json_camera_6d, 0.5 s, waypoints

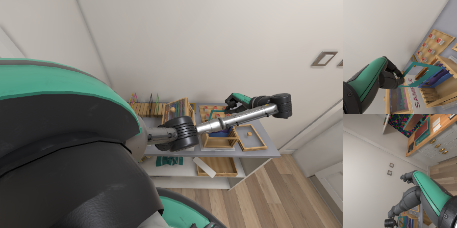R 566 119 43, -24 -72 65, 92 5 39, 96, tips 15 -12 123, 21 106 124, 4 106 125, -13 107 122, -28 104 102. L 266 -15 605, -50 48 72, -3 82 -57, 0, tips 15 -41 124, 16 -54 126, 7 -43 67, -10 -41 60, -22 -41 54. Base. Head 45 46. Camera 670, 0 -69 -72
{"right": {"position": [0.566, 0.119, 0.043], "rotation": [0.314, -0.689, -0.653, 0.919, 0.047, 0.392], "gripper": 0.096, "thumb": [0.015, -0.012, 0.123], "index": [0.021, 0.106, 0.124], "middle": [0.004, 0.106, 0.125], "ring": [-0.013, 0.107, 0.122], "little": [-0.028, 0.104, 0.102]}, "left": {"position": [0.266, -0.015, 0.605], "rotation": [0.866, 0.309, 0.394, -0.035, 0.822, -0.568], "gripper": 0.000, "thumb": [0.015, -0.041, 0.124], "index": [0.016, -0.054, 0.126], "middle": [0.007, -0.043, 0.067], "ring": [-0.010, -0.041, 0.060], "little": [-0.022, -0.041, 0.054]}, "base": [0.000, 0.000, 0.000], "head": [0.786, 0.809]}

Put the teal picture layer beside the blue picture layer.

{"right": {"position": [0.565, 0.118, 0.043], "rotation": [0.313, -0.690, -0.653, 0.919, 0.047, 0.391], "gripper": 0.096, "thumb": [0.015, -0.012, 0.123], "index": [0.021, 0.106, 0.124], "middle": [0.004, 0.106, 0.125], "ring": [-0.013, 0.107, 0.122], "little": [-0.028, 0.104, 0.102]}, "left": {"position": [0.267, 0.000, 0.605], "rotation": [0.863, 0.291, 0.412, 0.006, 0.812, -0.584], "gripper": 0.000, "thumb": [0.015, -0.048, 0.123], "index": [0.017, -0.047, 0.124], "middle": [0.007, -0.043, 0.068], "ring": [-0.010, -0.041, 0.060], "little": [-0.021, -0.040, 0.054]}, "base": [0.000, 0.000, 0.000], "head": [0.785, 0.808]}
